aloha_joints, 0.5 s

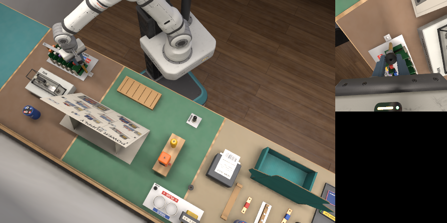R joints 112 22 105 0 53 -116, -125 -471 948, 0 -1 -100, 8 -100 1, 25. Torso joints 431. Base. Camera 647 -480 2080, -25 18 -95, 58 82 0
[1.946, 0.377, 1.826, 0.004, 0.927, -2.024, 0.23, 0.431, 0.000, 0.000, 0.000]

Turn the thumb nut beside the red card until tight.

[1.946, 0.381, 1.822, 0.004, 0.929, -0.777, 0.17, 0.431, 0.000, 0.000, 0.000]
